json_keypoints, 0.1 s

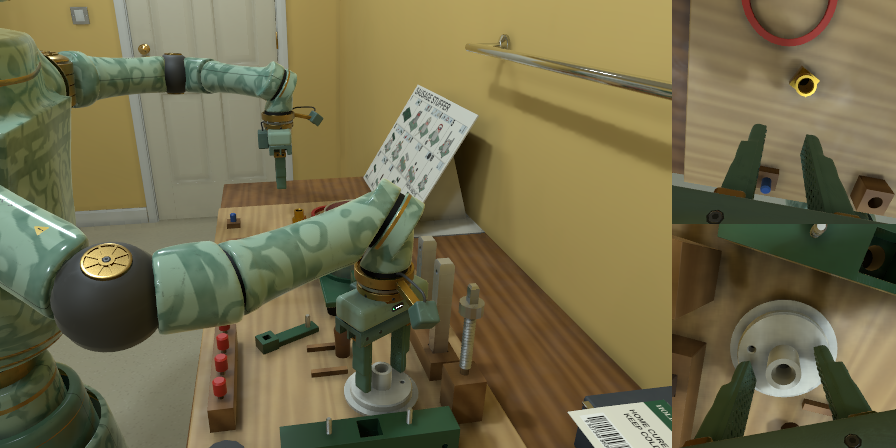R 608 -292 49, 0 0 -100, -87 -50 0, 50. L 520 300 114, -1 0 -100, -1 -100 0, 30. Base. Camera 472 -819 485, 14 91 -39, 99 -15 -1
{"right": {"points": [607.9, -292.5, 169.1, 638.5, -274.7, 49.2, 578.1, -309.4, 48.9]}, "left": {"points": [520.5, 299.6, 233.7, 519.5, 274.5, 113.6, 520.1, 324.8, 113.7]}, "base": [0.0, 0.0, 0.000]}

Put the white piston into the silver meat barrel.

{"right": {"points": [607.8, -291.7, 163.4, 638.5, -273.9, 43.6, 578.1, -308.5, 43.2]}, "left": {"points": [520.4, 299.5, 233.7, 519.4, 274.5, 113.7, 520.0, 324.8, 113.7]}, "base": [0.2, 0.2, 0.000]}
